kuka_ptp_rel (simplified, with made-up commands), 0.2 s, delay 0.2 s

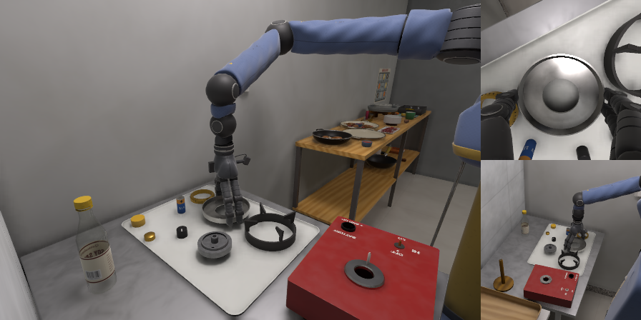R joints 103 66 -124 100 -67 1 45, 679 -563 38, -1 0 -100, 21 98 0, 148, tips 0 -87 178, 15 83 179, -15 84 178. Torso joints 617. Base. Camera 1019 71 446, -50 -80 -33, -85 53 -1

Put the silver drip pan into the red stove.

PTP_REL {A1 1.73, A2 -0.29, A3 1.85, A4 3.01, A5 -3.07, A6 0.57, A7 3.22}
GRIP(132.9)
